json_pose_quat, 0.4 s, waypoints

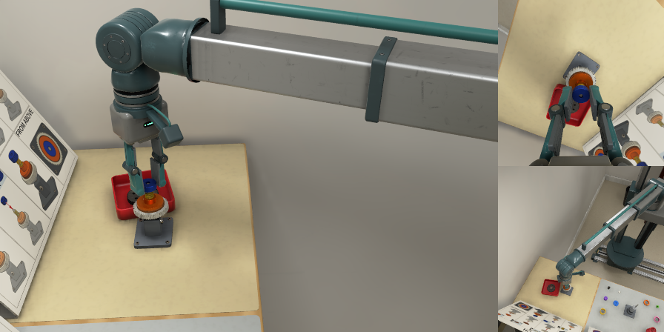R 855 -358 108, 0 0 -100, 81 58 0, 25. Camera 733 430 634, -4 -84 -54, -100 5 -1
{"arm": {"position": [0.855, -0.358, 0.108], "rotation": [0.000, 0.457, 0.889, 0.001], "gripper": 0.025}}

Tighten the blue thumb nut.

{"arm": {"position": [0.856, -0.359, 0.109], "rotation": [0.000, 0.855, 0.518, 0.000], "gripper": 0.000}}
